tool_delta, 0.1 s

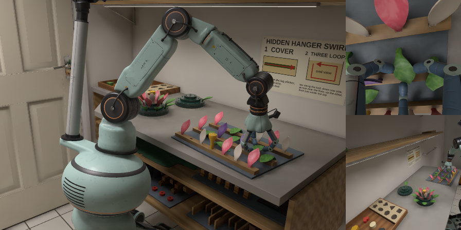R 316 468 1019, 10 99 11, 0 11 -99, 40, tips 0 -27 133, 25 14 132, -24 14 133. Base. Camera 499, 1 32 95, 100 -2 0

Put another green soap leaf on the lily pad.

R501499487500500500485t500505498i495497497m505498497 B500500500
